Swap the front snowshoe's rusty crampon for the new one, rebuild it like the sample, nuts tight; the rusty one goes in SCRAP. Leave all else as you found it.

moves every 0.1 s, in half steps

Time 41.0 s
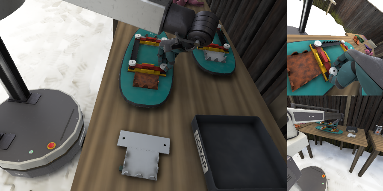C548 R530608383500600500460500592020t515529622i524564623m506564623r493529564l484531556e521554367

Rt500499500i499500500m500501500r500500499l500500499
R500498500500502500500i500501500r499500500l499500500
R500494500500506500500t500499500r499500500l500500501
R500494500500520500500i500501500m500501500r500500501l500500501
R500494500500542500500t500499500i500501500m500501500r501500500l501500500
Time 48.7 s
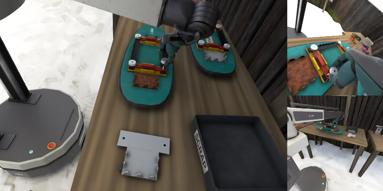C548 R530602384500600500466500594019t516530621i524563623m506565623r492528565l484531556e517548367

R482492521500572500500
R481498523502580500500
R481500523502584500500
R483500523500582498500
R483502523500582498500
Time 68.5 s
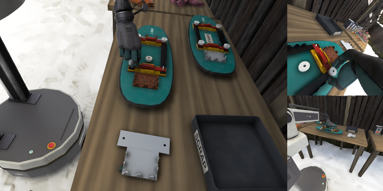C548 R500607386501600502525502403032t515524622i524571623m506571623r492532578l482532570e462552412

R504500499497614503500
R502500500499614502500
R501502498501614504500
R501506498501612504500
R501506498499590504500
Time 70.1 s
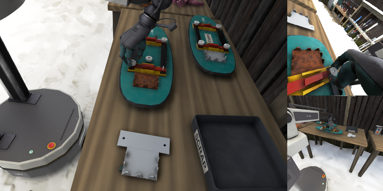C548 R500608385500600500421500439021t515528622i524564623m506566623r492532578l482532570e496554408

R502502500500498500500i500495499m500495498r500499496l502499496
R502502500502478500500i499494499m500494498r500499496l502499496
R500502500502454500500r500499496l502500496
R500502500500424498500t501511497i499494499m500493498r500499496l501499496
R502502500500400498500t500513496i499493498r500499496l501499496
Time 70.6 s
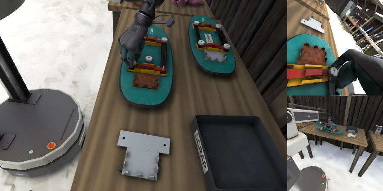C548 R500608385500600501446501416020t516529622i524563623m506565623r492530572l484531563e488553412

R500502502500390500500m499493497r500499496l500499496
R500502502500388500500r500499496
R500502500500388498500r500499496
R500502500500388498500r500499496l500501499
R498502500501390498500
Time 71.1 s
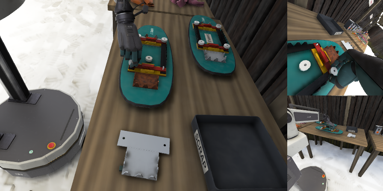C548 R500608386499600501547501412019t516530621i524563623m505565622r492528567l483530558e461553411

R498502500501392498500
R498502500501396498500t499512496r500500497l501501499
R500500500501400498500
R500502498501402498500
R500502498501400498500
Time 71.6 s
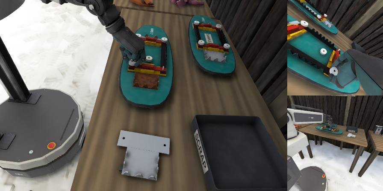C548 R500608386499600500599501489019t515531621i524564623m505565622r492528564l483531556e449553393

R500500498501396498500
R500500498502392500500
R500500498502388500500
R501500498504388499500
R501500498504388501500
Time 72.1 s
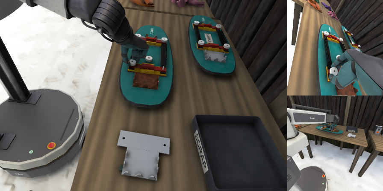C548 R500608386500600499569501572019t515530621i524563623m505565622r492528564l484531556e463553372

R501500498502388501500
R501500498500386502500
R502500500500388502500
R502500500501406504500
R502500500501448504500
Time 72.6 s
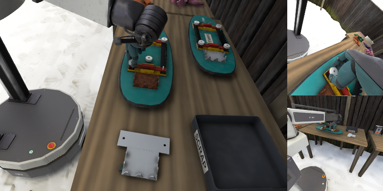C548 R500608386501600500465500594019t515530621i524563623m505565622r492528564l484531556e490554370

hold
hold
Rt499511497i499494499m501494498
Rt499505499i500498500m500498500r500500499
R500498500500502500500t500499500i500501500m499500500r500500501
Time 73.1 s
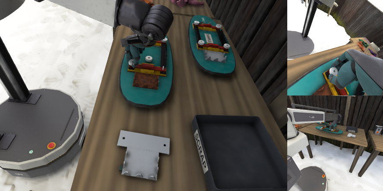C548 R500608386500600500459500591020t515529622i524563623m506565623r492528564l484531556e492554371

R500496500500504500500m499501500r499500500
R502494500500520500500i500501500r500500499
R502494500500542500500t500500499i500501500m500501500r500500499
R500496498500572500500t500498500i500502500m500502500
R500500500500598500500t500497500i500504500m500503500
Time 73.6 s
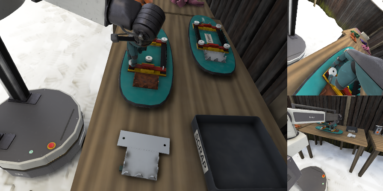C548 R500607386500600500482500598024t515527621i524565623m505567623r492528565l484531556e484553368

R500500502502610500500
R500500500500612498500i500503500m501502500r500500503l500500502
R500500500500614498500i500502500m501502500r499501506l500499506
R500500500500614498500i500502500l499500506
R500500500500614500500r499503507l499501509
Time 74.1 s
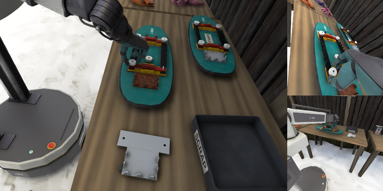C548 R500606386499600501583500556031t515525622i524570623m506571623r492529570l483531561e457552377

R500502502498612500500r500502506
R502502501498606499500
R502500500498600499500r500501503l500501502
R502498500498598499500l500501502
R504500501496598501500l500500503
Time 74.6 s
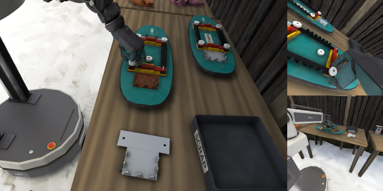C548 R500606386500600502592501461031t515525622i524571623m506571623r492531577l482532568e449552398

R504500499496602501500l500500503
R503500497496608501500l500500501
R503498497498610500500l500500501
R503498497499612502500
R504500499499614502500
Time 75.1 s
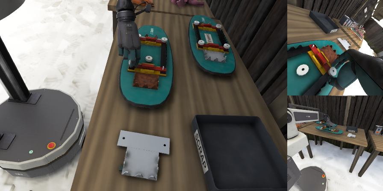C548 R500606386501600502515502401031t515525622i524571623m506571623r492532578l482532570e468552414

R504502499499614504500
R501504498499612504500
R501506498499612504500
R501506498501592504500
R501502498501546504500
